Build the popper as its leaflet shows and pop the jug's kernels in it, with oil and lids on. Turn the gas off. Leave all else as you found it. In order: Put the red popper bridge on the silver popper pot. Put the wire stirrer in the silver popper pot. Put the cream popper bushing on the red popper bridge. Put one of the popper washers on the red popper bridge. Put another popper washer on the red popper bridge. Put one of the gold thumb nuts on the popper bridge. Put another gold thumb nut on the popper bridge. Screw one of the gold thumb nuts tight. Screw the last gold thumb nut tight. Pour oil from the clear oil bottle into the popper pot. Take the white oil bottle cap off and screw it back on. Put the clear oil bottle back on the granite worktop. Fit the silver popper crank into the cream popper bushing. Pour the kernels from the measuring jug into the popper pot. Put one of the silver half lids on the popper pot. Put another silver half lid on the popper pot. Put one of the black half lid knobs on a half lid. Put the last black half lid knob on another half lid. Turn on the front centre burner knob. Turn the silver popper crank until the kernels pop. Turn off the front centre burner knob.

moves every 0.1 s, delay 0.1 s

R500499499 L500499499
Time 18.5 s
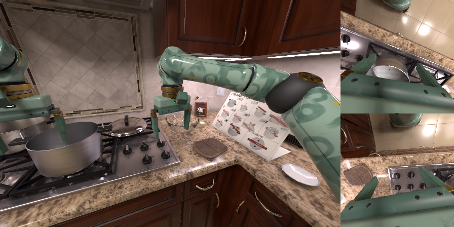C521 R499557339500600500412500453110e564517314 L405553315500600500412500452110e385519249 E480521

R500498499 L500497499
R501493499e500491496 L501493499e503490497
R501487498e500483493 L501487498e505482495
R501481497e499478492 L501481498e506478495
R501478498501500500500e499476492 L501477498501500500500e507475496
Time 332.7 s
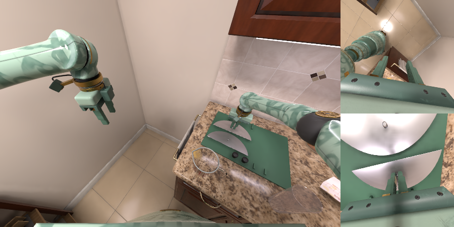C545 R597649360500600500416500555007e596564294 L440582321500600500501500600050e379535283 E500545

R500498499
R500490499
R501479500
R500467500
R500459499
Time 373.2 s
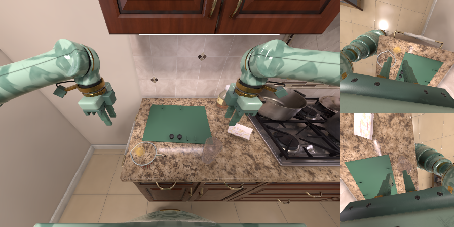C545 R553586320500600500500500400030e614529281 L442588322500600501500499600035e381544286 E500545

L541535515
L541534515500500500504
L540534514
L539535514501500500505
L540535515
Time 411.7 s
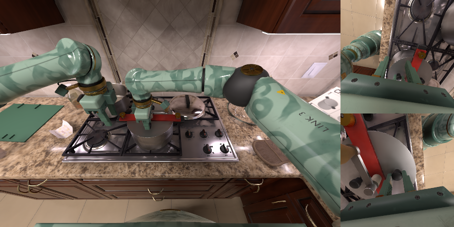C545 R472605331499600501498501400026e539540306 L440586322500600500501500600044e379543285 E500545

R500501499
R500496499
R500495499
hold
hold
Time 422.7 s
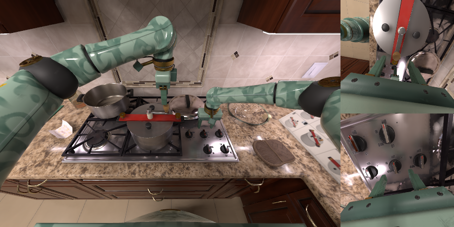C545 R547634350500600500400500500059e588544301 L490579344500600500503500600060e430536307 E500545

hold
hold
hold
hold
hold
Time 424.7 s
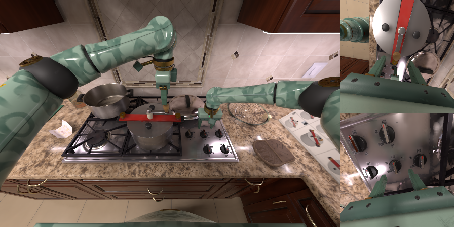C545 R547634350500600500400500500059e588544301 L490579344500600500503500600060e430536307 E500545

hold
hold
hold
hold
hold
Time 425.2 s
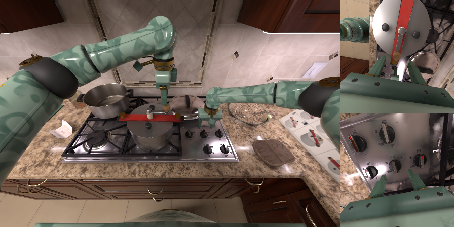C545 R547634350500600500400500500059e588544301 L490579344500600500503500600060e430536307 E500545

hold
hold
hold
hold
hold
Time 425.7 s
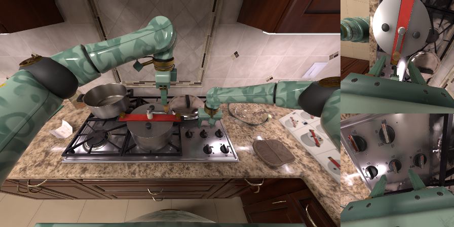C545 R547634350500600500400500500059e588544301 L490579344500600500503500600060e430536307 E500545

hold
hold
hold
hold
hold
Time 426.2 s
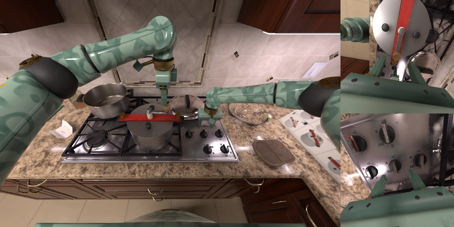C545 R547634350500600500400500500059e588544301 L490579344500600500503500600060e430536307 E500545

hold
hold
hold
hold
hold
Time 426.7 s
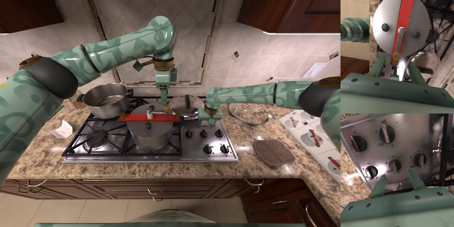C545 R547634350500600500400500500059e588544301 L490579344500600500503500600060e430536307 E500545

hold
hold
hold
hold
hold
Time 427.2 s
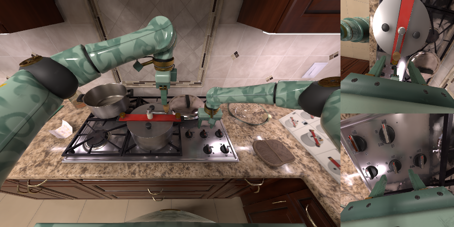C545 R547634350500600500400500500059e588544301 L490579344500600500503500600060e430536307 E500545

hold
hold
hold
hold
hold
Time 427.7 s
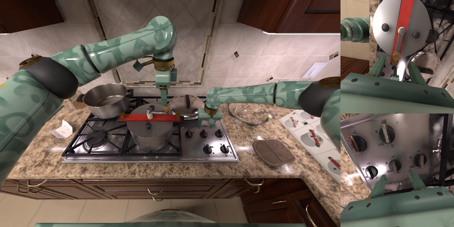C545 R547634350500600500400500500059e588544301 L490579344500600500503500600060e430536307 E500545

hold
hold
hold
hold
hold
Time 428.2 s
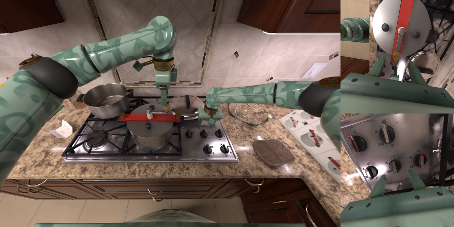C545 R547634350500600500400500500059e588544301 L490579344500600500503500600060e430536307 E500545

hold
hold
hold
hold
hold
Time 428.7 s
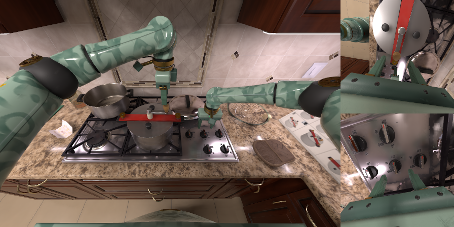C545 R547634350500600500400500500059e588544301 L490579344500600500503500600060e430536307 E500545

hold
hold
hold
hold
hold
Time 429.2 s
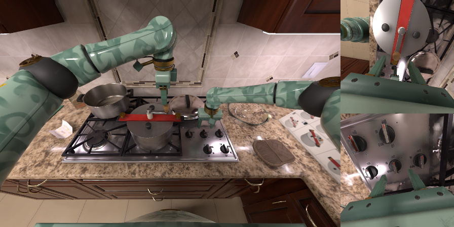C545 R547634350500600500400500500059e588544301 L490579344500600500503500600060e430536307 E500545

hold
R503515499500500500480 L502514499500500500485e501513501
R506530498500500500477 L503527498500499500484e501522502
R505533499 L503529498
R503526500 L502522499
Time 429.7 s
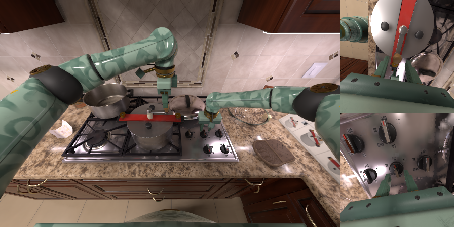C545 R548643349500600499400500500036e587551301 L491587344500600500502500600044e430542308 E500545

R500515499501500501500 L500513499
R500508498 L500508498
hold
hold
hold
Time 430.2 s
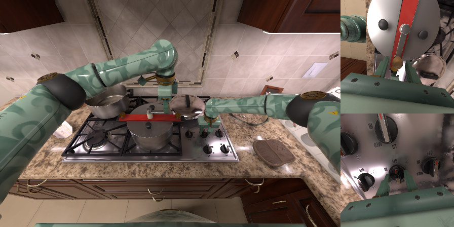C545 R549648349500600500400500500036e587554301 L491591344500600500502500600044e429545308 E500545

R499500500500500500464 L499499500500500500487
hold
hold
hold
hold
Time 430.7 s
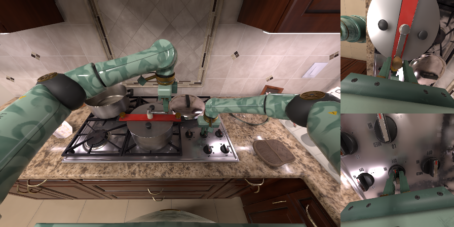C545 R548648349500600500400500500013e586554301 L491591344500600500502500600031e429545308 E500545

L500500499
hold
hold
hold
hold
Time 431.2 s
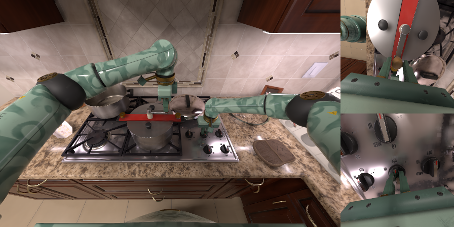C545 R548648349500600500400500500013e586554301 L491591344500600500502500600031e429545308 E500545

hold
hold
hold
R500500500500489500500 L500499501500499500500
R500499500500477500500 L500499502500496500500
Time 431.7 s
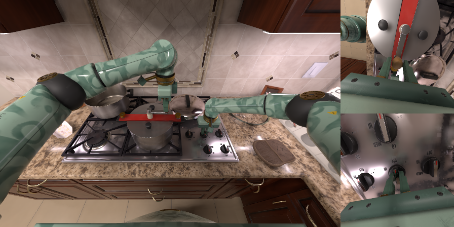C545 R548648349500600500400500494013e586554301 L491591344500600500501500600031e430545308 E500545

R501499500500473500500 L501500504500493500500
R501499500500472500500e501501499 L500500507500490500500
R501499500500472500500 L499499510500486500500
R501499500500472500500 L499499512500482500500
R502499500500472500500 L497499514501479500500
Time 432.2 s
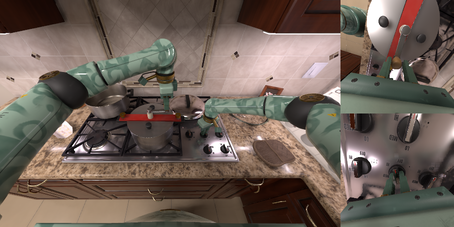C545 R548648349500600500416500446013e587556301 L491591348500600499479501598031e432544308 E500545

R502499500500472500500 L495500515501477500500
R502499500500472500500 L493500516500473500500
R502499501500474500500 L491499517500471500500
R502499501500484500500 L488499517500469500500
L485499517501467500500
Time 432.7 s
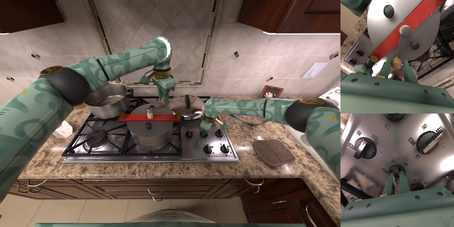C545 R548648349500600500448500415013e588558300 L486591357500600499434501575031e434541308 E500545

L481500516501466500500
L479499514500465500500
L478499510500464500500
L477500507500464500500
L476500504500464500500
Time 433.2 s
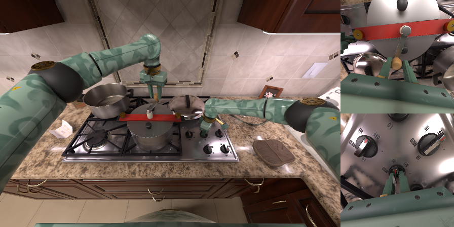C545 R548648349500600500448500414013e588558300 L475591364500600500402500519031e430538308 E500545

L475499501500464500500
R503499501500500500500 L476499497500465500500
L478500495500466500500
L480500492500468500500
L482500490499470500500
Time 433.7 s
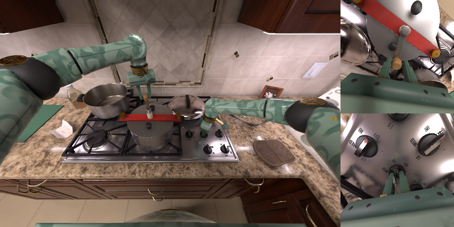C545 R548648349500600500449500414013e588558300 L463591362500600501410501456031e418535305 E500545

L484499489499472500500
L487499489499475500500
L489499489500478500500
L491500490500481501500
L494500491499484501500
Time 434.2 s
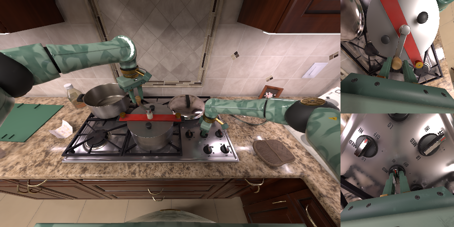C545 R548648349500600500449500414013e588558300 L456591357500600501438501422031e409530302 E500545

L496500493499487500500
L497500495500492500500
L499499497500495500500
hold
hold
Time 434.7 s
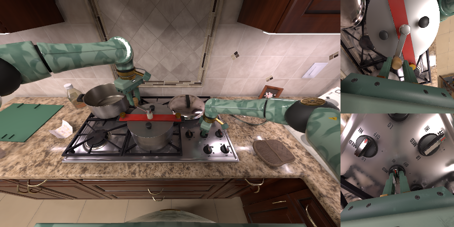C545 R548648349500600500449500414013e588558300 L454591354500600500450500413031e406529301 E500545

hold
hold
hold
hold
hold
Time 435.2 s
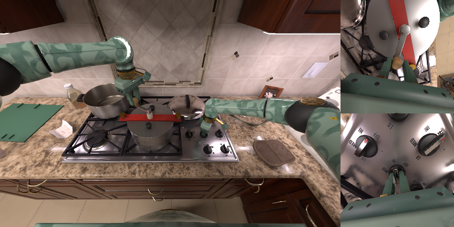C545 R548648349500600500449500414013e588558300 L454591354500600500450500414031e406529301 E500545

hold
hold
hold
L502500500500502500500
L503500502500504500500
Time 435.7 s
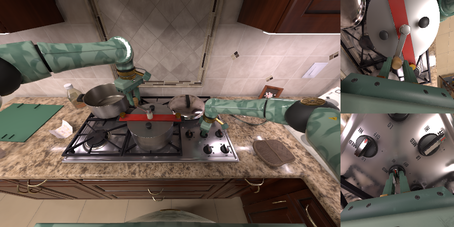C545 R548648349500600500449500414013e588558300 L454591354500600500449500414031e407529301 E500545

L504499504500508500500
L505499506500512500500
L508500508500516500500
L510500510500520500500
L513499512500524500500
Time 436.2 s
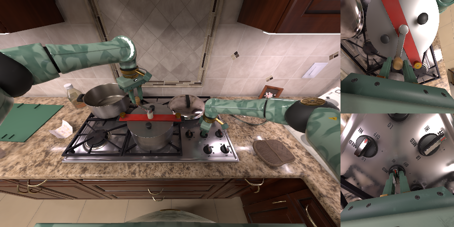C545 R548648349500600500449500414013e588558300 L458591358500600500429500429031e411532303 E500545

L516499512501527500500
L520500511501531500500
L522500509501535500500
L526500507500538500500
L529500504500541500500
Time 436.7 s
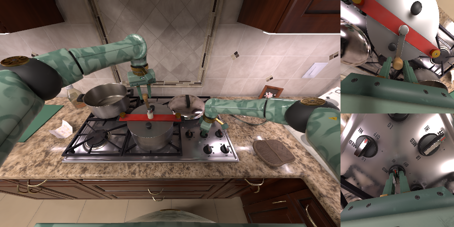C545 R548648349500600500449500414013e588558300 L468591364500600499402500482031e424537307 E500545

L531499499501544500500
L532500494501546500500
L531500488501548500500
L530500482500550500500
L527499476500552500500
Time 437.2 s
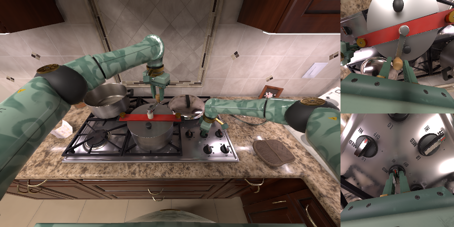C545 R548648349500600500449500414013e588558300 L484591359500600500423500563031e434541308 E500545

L523500471500553500500
L516500467500554500500
L510500463500555500500
L502500462500555500500
L494500463499555500500
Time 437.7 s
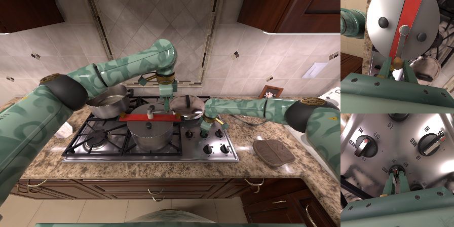C545 R548648349500600500449500414013e588558300 L491591342500600501512499599031e428547308 E500545

L486500465499555501500
L481501469499553501500
L476501474499552501500
L472500479499551500500
L469500485499550500500
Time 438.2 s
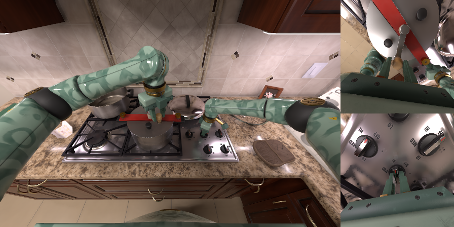C545 R548648349500600500449500414013e588558300 L481591327501600501590499545031e414555304 E500545

L468500491499548501500e472509489
L469501497499545501500e473503489
L471500502500542501500e476500490
L474500506500539501500e481501491
L477500509500536501500e485500492
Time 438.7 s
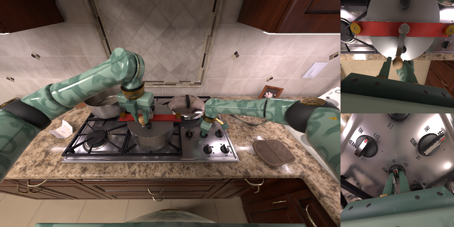C545 R548648349500600500449500414013e588558300 L465591326500600501594500465031e401558299 E500545

L481500511499533500500e488498494
L484500512500530500500e492499496
L487499511500526500500e495501497
L490499511500522500500e496499498
L493499509500518500500e498499499
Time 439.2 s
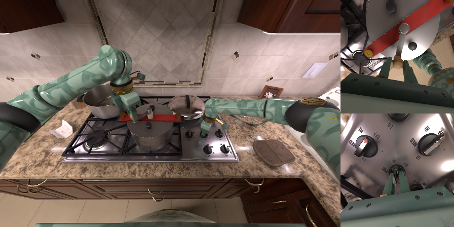C545 R548648349500600500449500414013e588558300 L456591332500600500563499422031e397558296 E500545

L495500508501514500500
L498500505501509500500
L499500503500505501500
L500499500500501501500
L502499498500497500500
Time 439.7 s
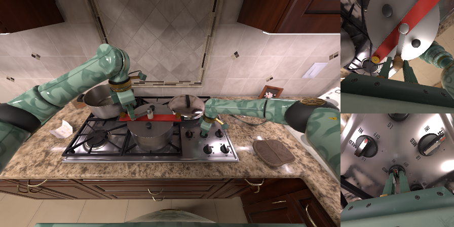C545 R548648349500600500449500414013e588558300 L454591334500600500551500414031e397558296 E500545

L504500495500492500500
L505500493500488500500
L508500491500484500500
L510499490500480500500
L513499488500476500500
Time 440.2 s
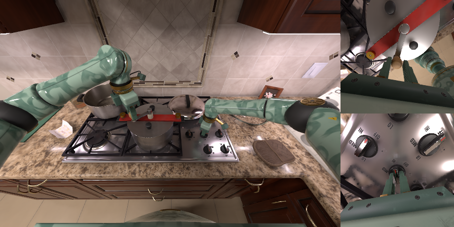C545 R548648349500600500449500414013e588558300 L457592330500600500570500429031e397555297 E500545

L515499488500472500500
L519500488500468500500
L523500490500466500500
L526500492499463500500
L528499496499459500500e519487510
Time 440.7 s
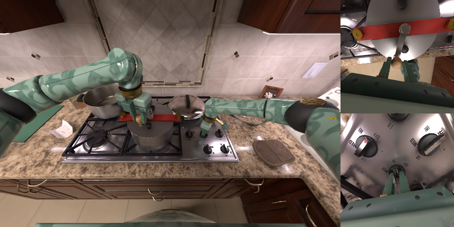C545 R548648349500600500449500414013e588558300 L468592325500600500598500481031e402548300 E500545

L530499501500456500500
L532499505501454500500
L532499511500452500500e529489510
L531499517500449500500
L527500523501448500500
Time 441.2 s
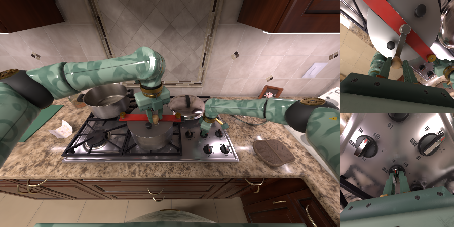C545 R548648349500600500449500414013e588558300 L484591329499600499577501563031e417540306 E500545

L522499528501447500500
L516499533501446499500
L510499536501445499500
L502499538501445500500
L495499538501445500500
